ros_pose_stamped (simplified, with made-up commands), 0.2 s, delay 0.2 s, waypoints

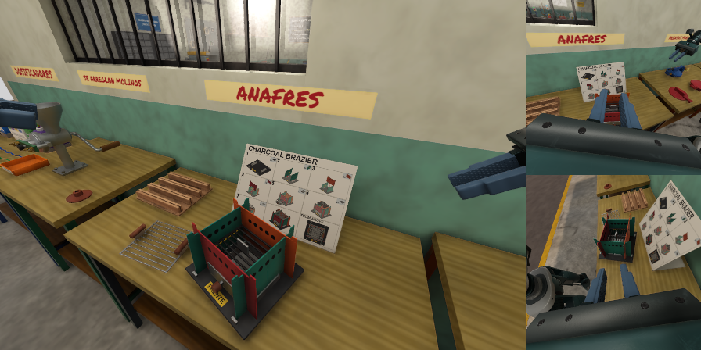R 366 -319 459, 33 69 -64, 90 -43 0, 25. L 401 283 561, 56 -76 -32, -82 -55 -13, 22. Base. Camera 119 -5 633, 86 -4 -52, -5 -100 0
right_pose: {position: {x: 0.3658, y: -0.3185, z: 0.4590}, orientation: {x: -0.766, y: -0.485, z: -0.356, w: 0.227}}
right_gripper: {position: 0.0252}
left_pose: {position: {x: 0.4007, y: 0.2826, z: 0.5612}, orientation: {x: 0.698, y: -0.417, z: 0.537, w: 0.226}}
left_gripper: {position: 0.0221}
base: {forward: 0.0000, left: 0.0000, turn_left: 0.000}

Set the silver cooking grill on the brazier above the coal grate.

right_pose: {position: {x: 0.3659, y: -0.3184, z: 0.4590}, orientation: {x: -0.766, y: -0.485, z: -0.356, w: 0.227}}
left_pose: {position: {x: 0.4051, y: 0.2823, z: 0.5553}, orientation: {x: 0.698, y: -0.417, z: 0.537, w: 0.226}}
base: {forward: 0.0005, left: -0.0001, turn_left: 0.001}
